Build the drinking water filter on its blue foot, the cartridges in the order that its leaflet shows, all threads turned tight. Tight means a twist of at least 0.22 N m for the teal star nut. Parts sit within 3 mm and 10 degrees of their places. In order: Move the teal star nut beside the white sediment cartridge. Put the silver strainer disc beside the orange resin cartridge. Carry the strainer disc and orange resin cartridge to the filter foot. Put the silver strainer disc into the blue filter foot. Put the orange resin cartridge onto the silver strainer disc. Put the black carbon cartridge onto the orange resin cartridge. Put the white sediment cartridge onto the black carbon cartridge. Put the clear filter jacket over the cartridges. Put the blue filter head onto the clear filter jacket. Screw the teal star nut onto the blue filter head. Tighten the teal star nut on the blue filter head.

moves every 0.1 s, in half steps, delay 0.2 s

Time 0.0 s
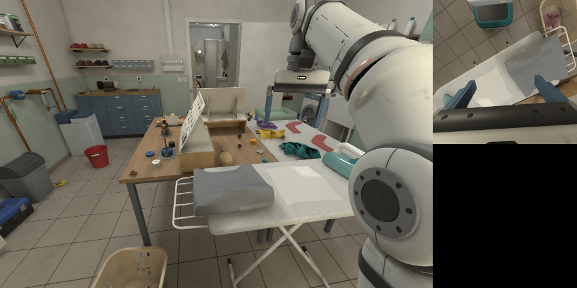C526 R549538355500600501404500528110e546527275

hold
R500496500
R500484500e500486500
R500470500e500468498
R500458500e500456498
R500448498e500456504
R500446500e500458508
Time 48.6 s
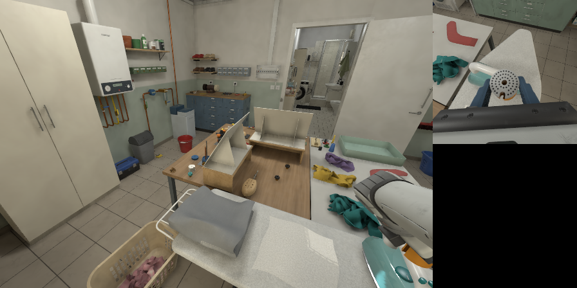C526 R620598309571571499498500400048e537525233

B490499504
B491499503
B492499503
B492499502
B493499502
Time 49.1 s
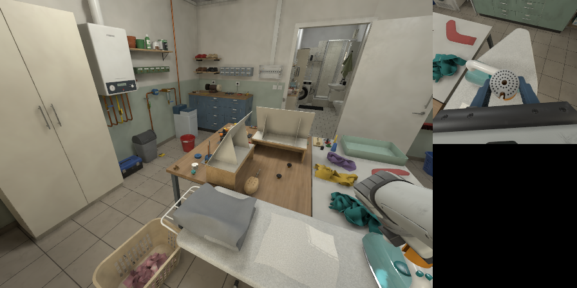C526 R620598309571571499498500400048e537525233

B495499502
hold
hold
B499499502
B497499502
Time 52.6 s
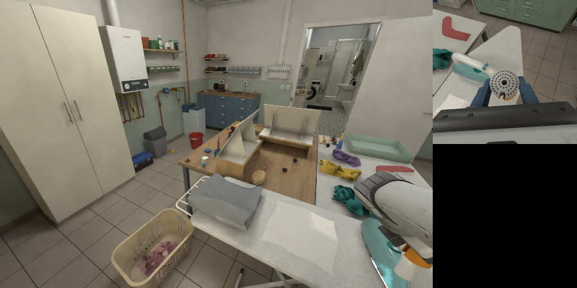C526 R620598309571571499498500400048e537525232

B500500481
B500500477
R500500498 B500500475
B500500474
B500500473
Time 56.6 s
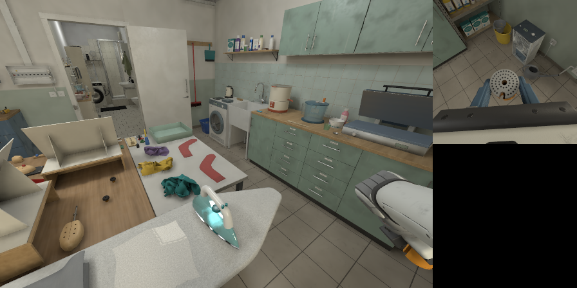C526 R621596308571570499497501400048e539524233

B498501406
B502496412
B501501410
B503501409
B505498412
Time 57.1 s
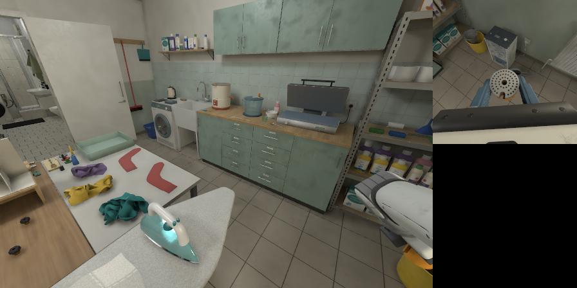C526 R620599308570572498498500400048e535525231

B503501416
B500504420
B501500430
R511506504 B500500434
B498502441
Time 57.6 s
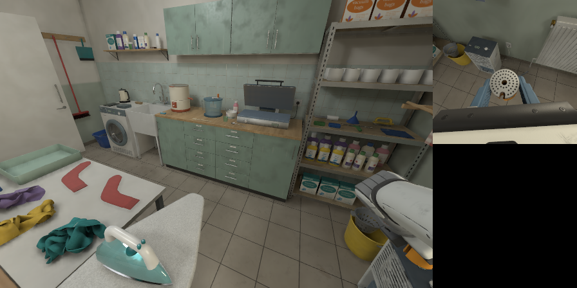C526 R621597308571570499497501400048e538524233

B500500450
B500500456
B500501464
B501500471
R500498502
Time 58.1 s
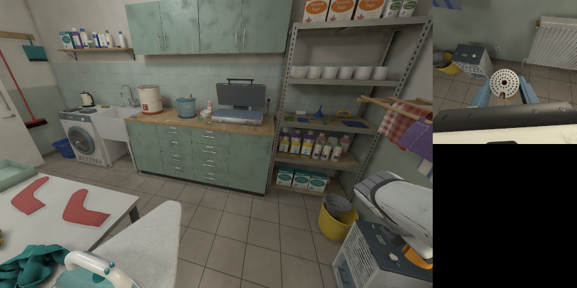C526 R620598308570571498498500400048e536525232

R502502504498498500500
R496498500 B502501491
B504501494
B505501495
B505501495
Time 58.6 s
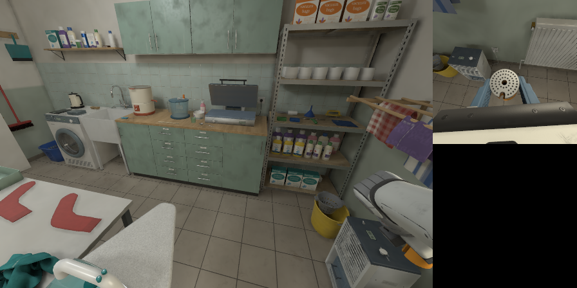C526 R620597309571571499498500400048e537525233

R498498498 B506501495
B508501495
B509501495
B509501495
B510501495
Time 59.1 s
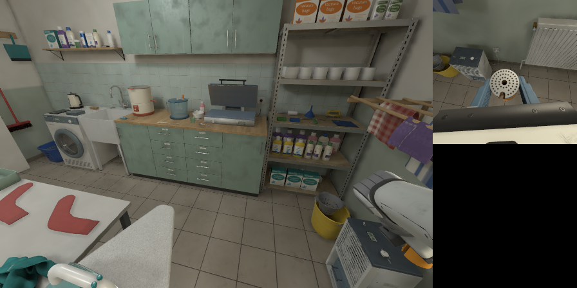C526 R620598309571571499498500400048e537525232

B511500495
B511500495
B511500495
B511500495
B510500495
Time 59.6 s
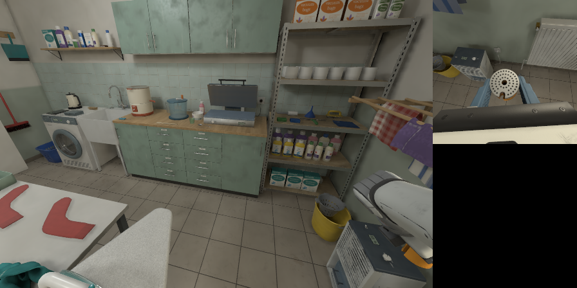C526 R620598309571571499498500400048e537525232

B510500495
B510500495
B509500495
B508500495
B507500495
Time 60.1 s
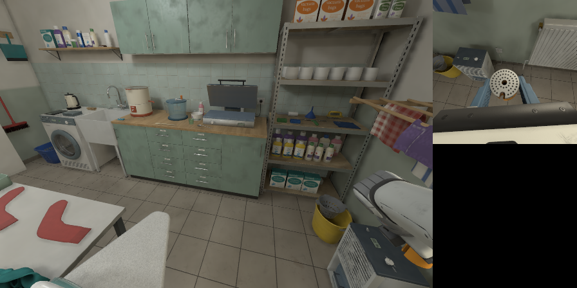C526 R620598309571571499498500400048e537525232

B506500495
B505500495
hold
B502500495
hold
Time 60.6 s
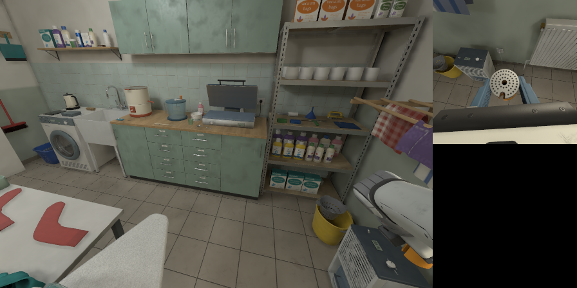C526 R620598309571571499498500400048e537525232

hold
B502500495
B504500495
B506500495
B507500495
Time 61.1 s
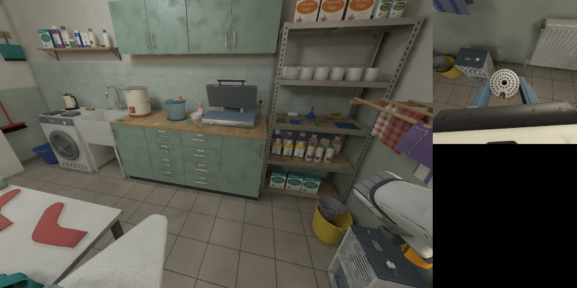C526 R620597309571571499498500400048e537525232

B508500495
B509500495
B510500495
B510500495
B511500495
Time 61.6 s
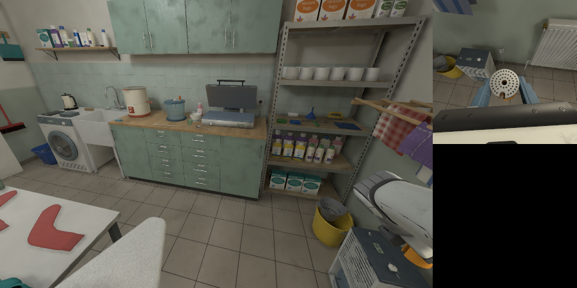C526 R620598309571571499498500400048e537525232

B511500495
B510500495
B510500495
B510500495
B508500495
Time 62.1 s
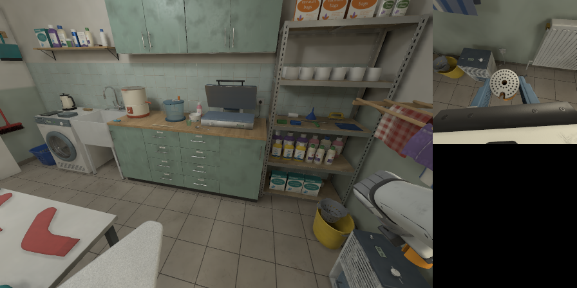C526 R620598309571571499498500400048e537525232

B507500495
B506500495
B505499495
hold
B502499496
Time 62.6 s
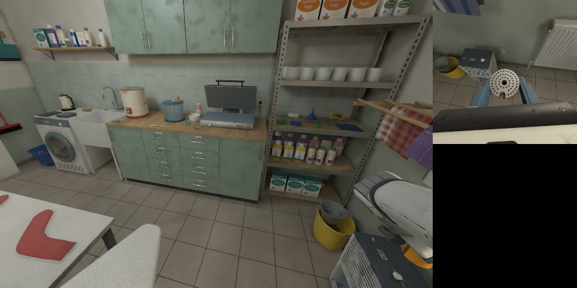C526 R620598309571571499498500400048e537525232

hold
B502499496
B503499496
B505499496
B506499496
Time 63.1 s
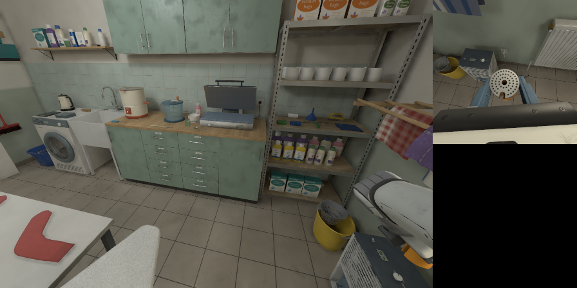C526 R620598309571571499498500400048e537525232

B507499496
B509499496
B510499497
B510499497
B510499497
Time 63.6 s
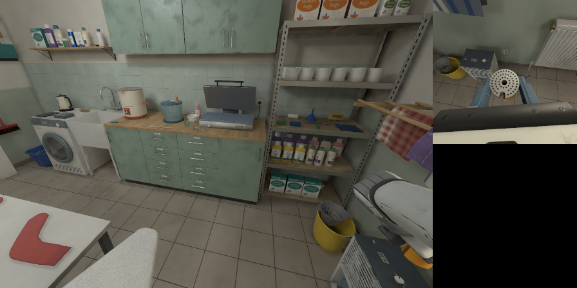C526 R620597309571571499498500400048e537525232

B511499497
B511499497
B510499498
B509499498
B509499498
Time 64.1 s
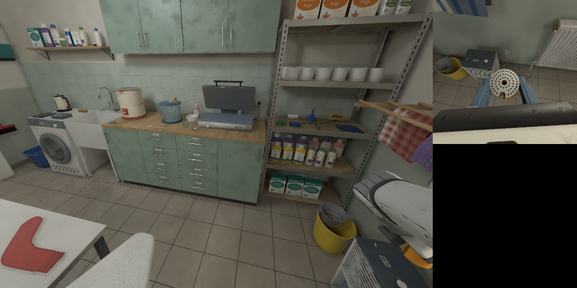C526 R620598309571571499498500400048e537525232

B508499498
B506499498
B505499498
hold
hold
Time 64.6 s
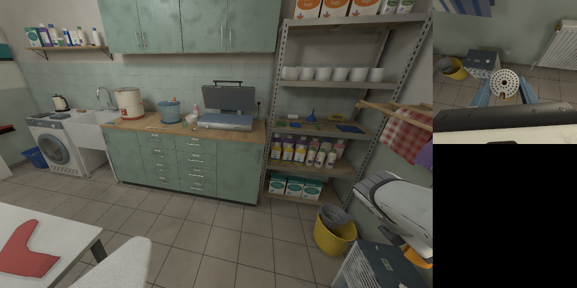C526 R620598309571571499498500400048e537525232

B501499498
B502499498
B504499498
B505499498
B506499499
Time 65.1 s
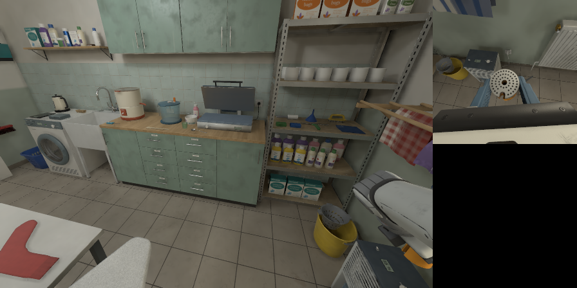C526 R620598309571571499498500400048e537525232

B508499499
B509499499
B510499500
B510500500
B510500500
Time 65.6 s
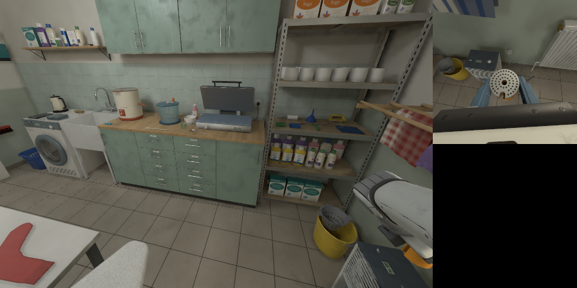C526 R620598309571571499498500400048e537525232

B510500500
B511500500
B510500500
B509500500
B508500500
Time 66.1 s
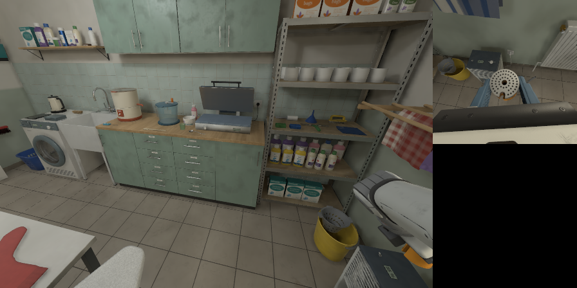C526 R620598309571571499498500400048e537525232

B506500500
B504500500
B503500500
hold
B501500500
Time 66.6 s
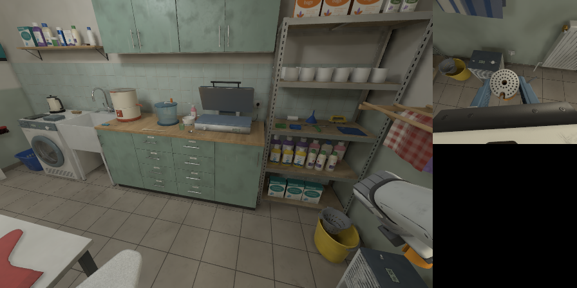C526 R620598309571571499498500400048e537525232

B502500500
B504500500
B505500500
B507500500
B508500500
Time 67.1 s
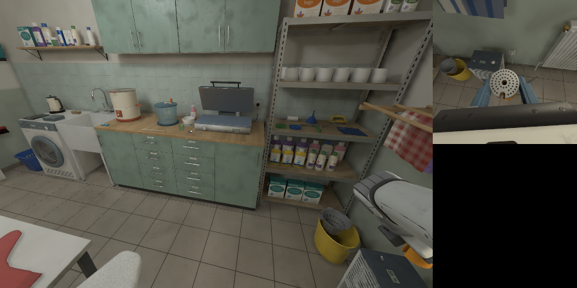C526 R620598309571571499498500400048e537525232

B509500500
B510500500
B510500500
B510500500
B511500500
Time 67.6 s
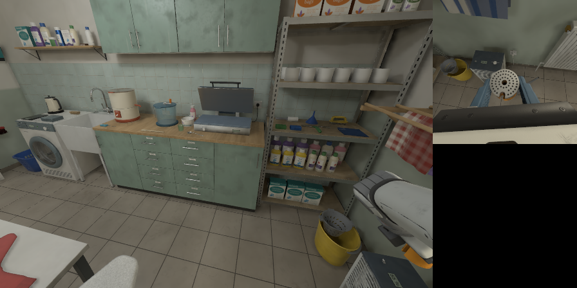C526 R620598309571571499498500400048e537525232

B511500500
B510500500
B509500500
B508500500
B506500500
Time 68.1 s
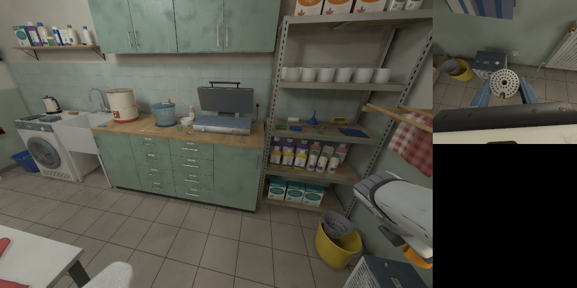C526 R620598309571571499498500400048e537525232

B504500500
B503500500
hold
B502500500
B504500500
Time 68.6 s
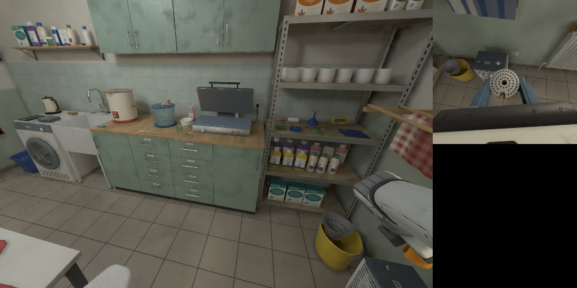C526 R620598309571571499498500400048e537525232

B504500500
hold
hold
hold
hold
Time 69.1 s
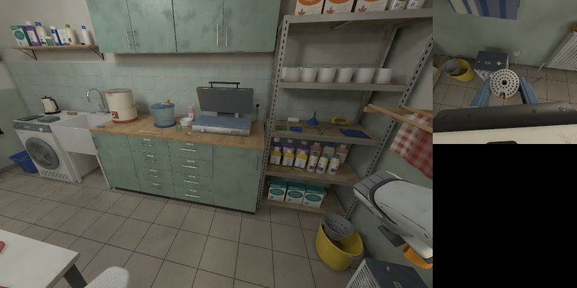C526 R620598309571571499498500400048e537525232

hold
hold
B502500500
B504500500
B506500500
B506500500
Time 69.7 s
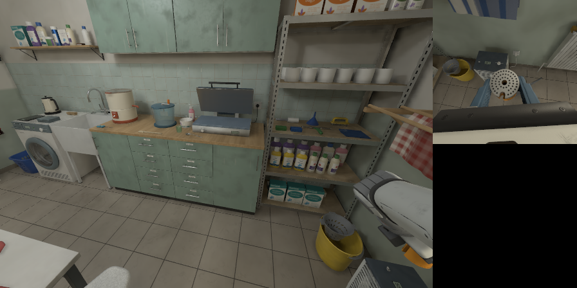C526 R620597309571571499498500400048e537525233

hold
B502500500
B502500501
B504500503
B505500505
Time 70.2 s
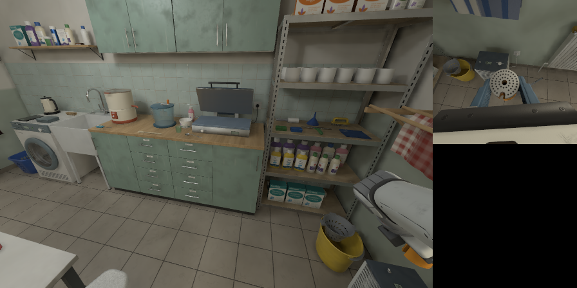C526 R620598309571571499498500400048e537525233

B506500507
B508500510
B509500512
B510500514
B510500514
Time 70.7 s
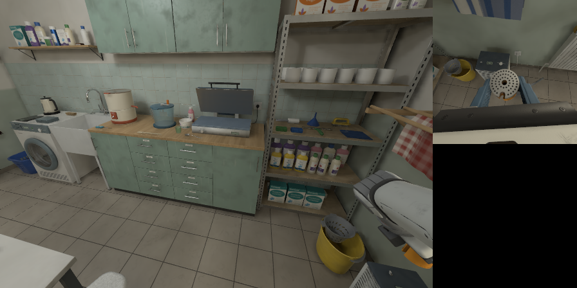C526 R620597309571571499498500400048e537525233

B511500515
B511500515
B510500515
B510500515
B509500514
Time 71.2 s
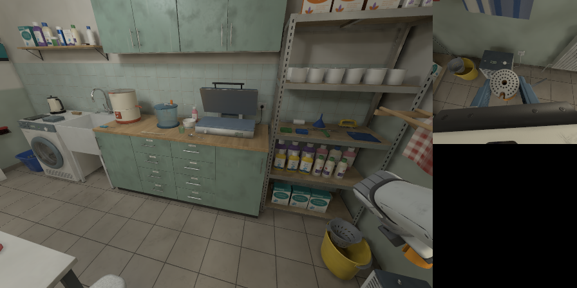C526 R620598309571571499498500400048e537525232

B508500513
B506500511
B505500510
B503500509
hold
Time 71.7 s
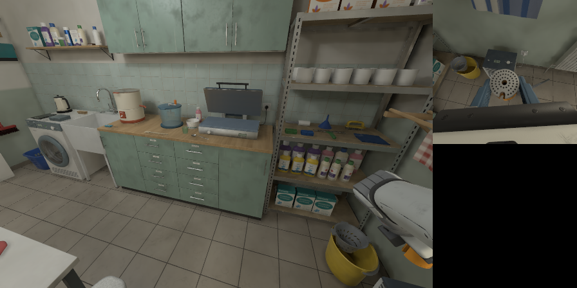C526 R620598309571571499498500400048e537525232

B501501505
B503501505
B504501507
B505501508
B506501509
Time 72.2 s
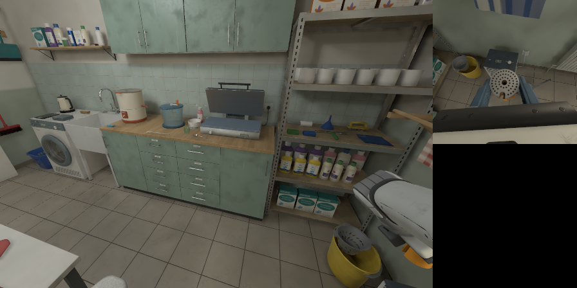C526 R620597309571571499498500400048e537525233

B508501510
B509501511
B510501511
B510501512
B510501512
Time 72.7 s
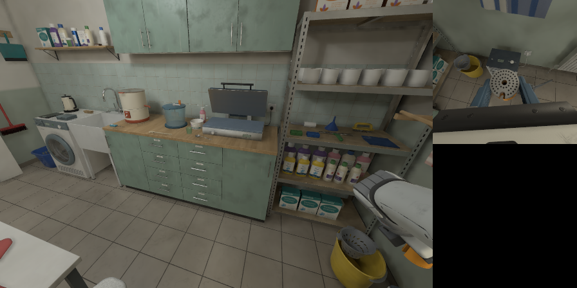C526 R620598309571571499498500400048e537525232

B511501512
B511501512
B510501511
B509501511
B507501510
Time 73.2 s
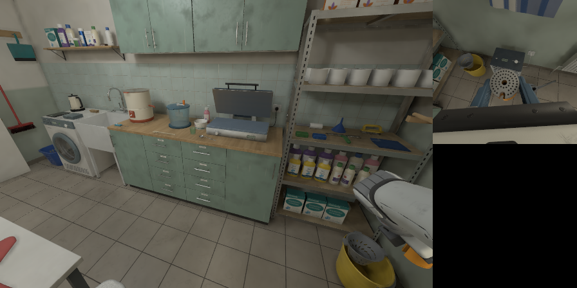C526 R620598309571571499498500400048e537525232

B506501509
B505501507
B503501505
hold
B501501504
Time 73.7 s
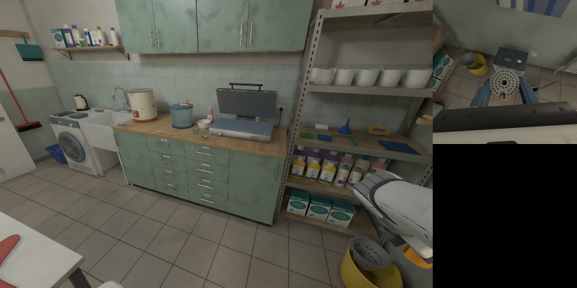C526 R620598309571571499498500400048e537525232

B502501505
B504501506
B505501507
B507500508
B508500509
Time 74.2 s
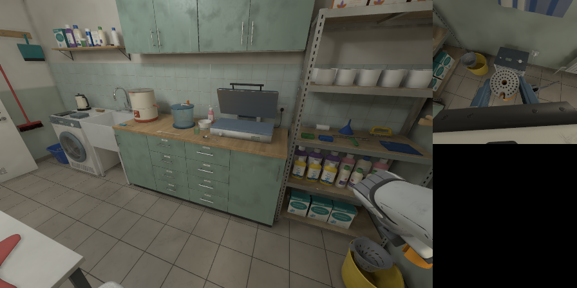C526 R620597309571571499498500400048e537525233

B509501509
B510500510
B510500510
B510500510
B511500510
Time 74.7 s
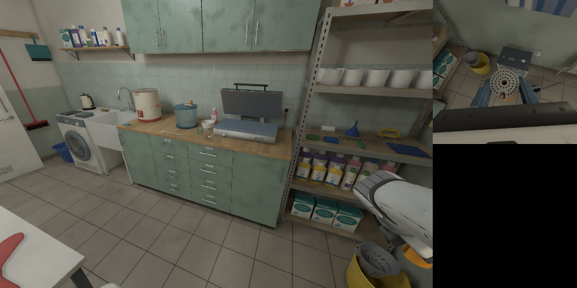C526 R620598309571571499498500400048e537525232

B511501510
B509500510
B508500509
B508501508
B506501507
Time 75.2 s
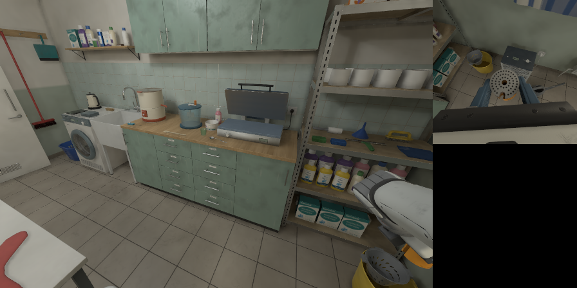C526 R620598309571571499498500400048e537525232

B504500506
B503501505
hold
B501501503
B502501504
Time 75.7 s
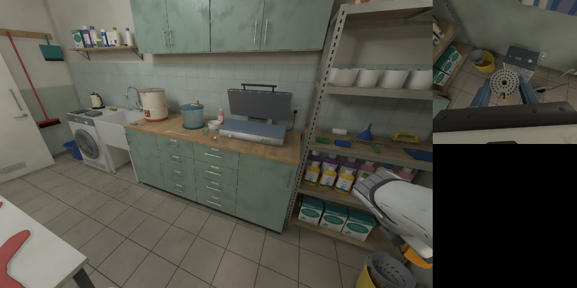C526 R620598309571571499498500400048e537525232

B504501506
B505501507
B507500508
B508500508
B509500509
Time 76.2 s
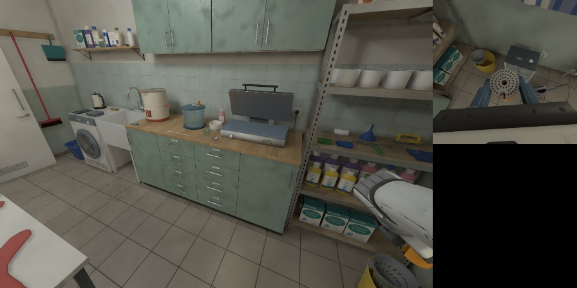C526 R620598309571571499498500400048e537525232

B510500509
B511500509
B511500510
B510500510
B510500510
